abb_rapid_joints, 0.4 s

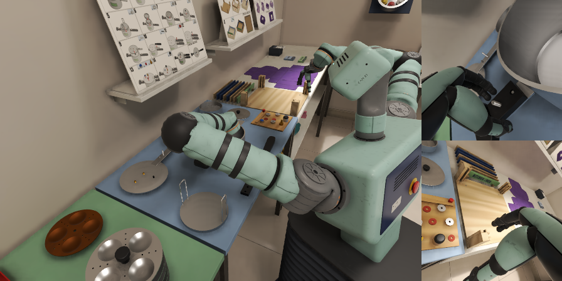R joints 117 99 -91 110 -128 89 -142, 537 -391 216, -1 1 -100, 90 -43 -1, 81, tips 13 -10 103, 18 89 104, 3 90 105. L joints 123 69 -111 122 -140 87 -98, 527 215 96, -2 5 -100, -91 -41 0, 44, tips 12 -11 105, 17 -67 105, 3 -67 105. Torso joints 164. Base. Camera -109 621 685, 68 -47 -56, -59 -80 -5
T_ROB_R: MoveAbsJ [117.0,98.8,-90.7,110.3,-127.9,89.0,-142.0], vmax, fine, tool0;
T_ROB_R: g_MoveTo 80.6;
T_ROB_R: Set_thumb [12.6,-10.4,103.3];
T_ROB_R: Set_index [17.8,89.0,104.3];
T_ROB_R: Set_middle [3.4,89.6,105.3];
T_ROB_L: MoveAbsJ [123.5,69.0,-111.5,121.9,-139.7,86.9,-98.3], vmax, fine, tool0;
T_ROB_L: g_MoveTo 43.9;
T_ROB_L: Set_thumb [12.1,-10.9,104.8];
T_ROB_L: Set_index [17.5,-67.3,105.3];
T_ROB_L: Set_middle [3.2,-67.5,105.3];
Set_torso [164.3];
Set_base [0.0,0.0,0.0];

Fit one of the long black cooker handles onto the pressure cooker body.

T_ROB_R: Set_thumb [12.6,-10.3,103.3];
T_ROB_L: MoveAbsJ [127.5,70.7,-110.3,121.5,-135.8,88.9,-102.9], vmax, fine, tool0;
T_ROB_L: Set_thumb [12.2,-10.9,104.8];
T_ROB_L: Set_index [17.4,-66.6,105.3];
T_ROB_L: Set_middle [3.2,-67.6,105.3];
Set_base [-0.1,0.2,0.0];
